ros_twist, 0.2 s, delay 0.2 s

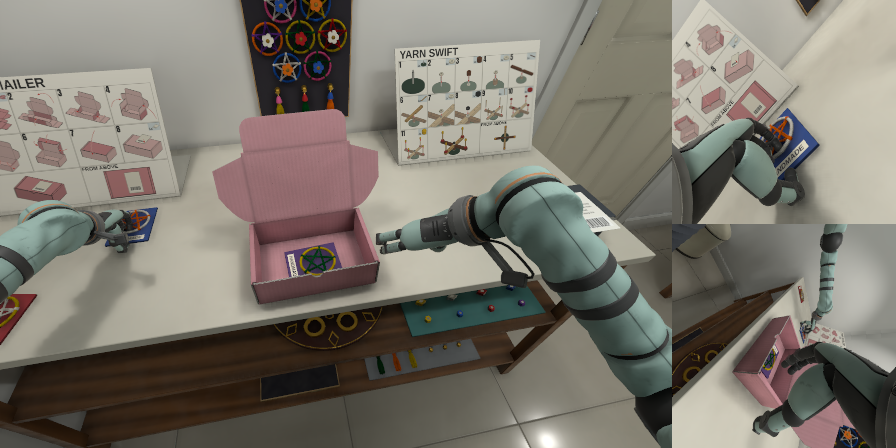R 510 -121 919, 50 1 -87, -2 100 0, 70, tips 12 -2 104, 18 81 106, 3 80 105. L 648 468 780, 12 2 -99, -97 -19 -12, 15, tips 14 -21 90, 14 -61 90, 5 -37 55. Base. Head 0 35. Camera 177 0 1317, 70 0 -72, 0 -100 0

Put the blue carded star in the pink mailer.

right_twist: {linear: {x: -0.003, y: 0.000, z: 0.002}, angular: {x: 0.00, y: 0.00, z: 0.00}}
right_gripper: {position: 0.069}
right_thumb: {thumb_x: 0.000, thumb_y: 0.000, thumb_z: 0.000}
right_index: {index_x: 0.000, index_y: 0.000, index_z: 0.000}
right_middle: {middle_x: 0.000, middle_y: 0.000, middle_z: 0.000}
left_twist: {linear: {x: -0.018, y: -0.021, z: 0.128}, angular: {x: 0.00, y: 0.00, z: -0.04}}
left_gripper: {position: 0.000}
left_thumb: {thumb_x: 0.000, thumb_y: 0.000, thumb_z: 0.000}
left_index: {index_x: 0.000, index_y: 0.000, index_z: 0.000}
left_middle: {middle_x: 0.000, middle_y: -0.005, middle_z: -0.007}
cmd_vel: {linear: {x: 0.000, y: 0.000}, angular: {z: 0.00}}
head: {pan: 0.00, tilt: 0.00}
